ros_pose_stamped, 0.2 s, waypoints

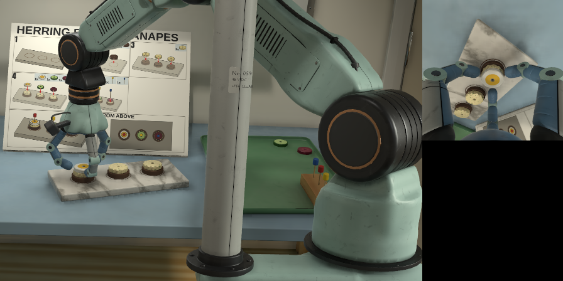R 428 430 35, 0 -1 -100, 93 38 -1, 47, tips 0 -32 133, 27 16 133, -27 16 132. Base. Camera -916 326 604, 93 -11 -34, -9 -99 7
pose: {position: {x: 0.4282, y: 0.4305, z: 0.0352}, orientation: {x: -0.558, y: -0.830, z: 0.004, w: 0.000}}
gripper: {position: 0.0468}
thumb: {thumb_x: 0.0000, thumb_y: -0.0317, thumb_z: 0.1329}
index: {index_x: 0.0273, index_y: 0.0157, index_z: 0.1326}
middle: {middle_x: -0.0269, middle_y: 0.0157, middle_z: 0.1325}
base: {forward: 0.0000, left: 0.0000, turn_left: 0.000}

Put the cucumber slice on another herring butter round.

pose: {position: {x: 0.4306, y: 0.4257, z: 0.0502}, orientation: {x: -0.558, y: -0.830, z: 0.003, w: 0.000}}
gripper: {position: 0.0471}
thumb: {thumb_x: 0.0000, thumb_y: -0.0315, thumb_z: 0.1329}
index: {index_x: 0.0275, index_y: 0.0159, index_z: 0.1328}
middle: {middle_x: -0.0270, middle_y: 0.0159, middle_z: 0.1327}
